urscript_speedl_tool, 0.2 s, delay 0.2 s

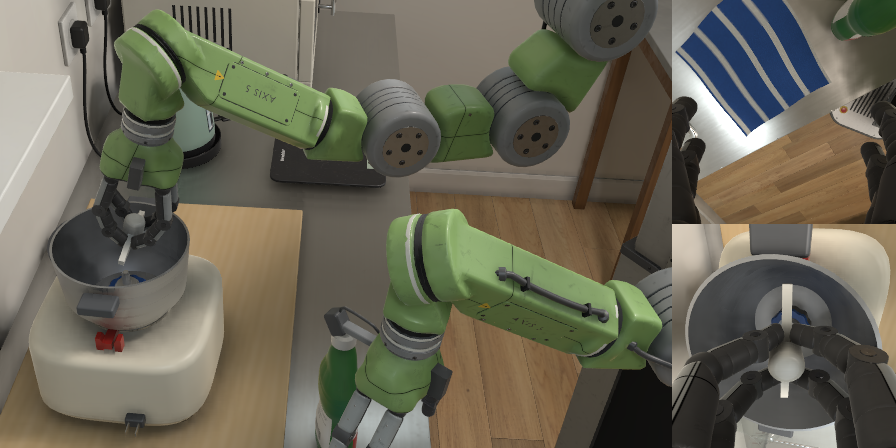R -220 674 832, -21 98 1, 98 21 -2, 0, tips 19 -5 145, 18 10 145, -18 8 146, -18 -7 145. L 89 727 563, -9 100 -2, 56 7 82, 126, tips 18 74 147, 18 -74 147, -18 -74 147, -18 74 147. Base. Camera 925, 3 62 79, 100 -6 0

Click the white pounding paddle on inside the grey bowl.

speedl(in_tool([-0.016, -0.015, 0.056, -0.34, 0.00, 0.03]), a=5) # right
rq_move(255) # right
set_thumb([0.000, 0.000, 0.000]) # right
set_index([0.000, 0.000, 0.000]) # right
set_middle([0.000, 0.000, 0.000]) # right
set_ring([0.000, 0.000, 0.000]) # right
speedl(in_tool([0.002, -0.001, 0.001, 0.00, 0.00, 0.00]), a=5) # left
rq_move(0) # left
set_thumb([0.000, 0.000, 0.000]) # left
set_index([0.000, 0.000, 0.000]) # left
set_middle([0.000, 0.000, 0.000]) # left
set_ring([0.000, 0.000, 0.000]) # left
set_base([0.000, 0.000, 0.00])
